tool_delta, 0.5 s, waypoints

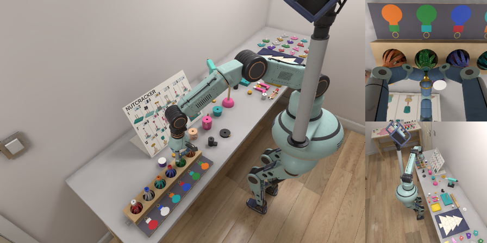R -66 874 664, -1 100 0, -94 -1 -35, 8, tips 0 -12 131, 10 6 131, -10 6 131. Base. Camera 970, -4 70 71, 100 6 0

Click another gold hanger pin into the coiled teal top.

R500500494500500500518t500491501i507505501m493504501 B500500500
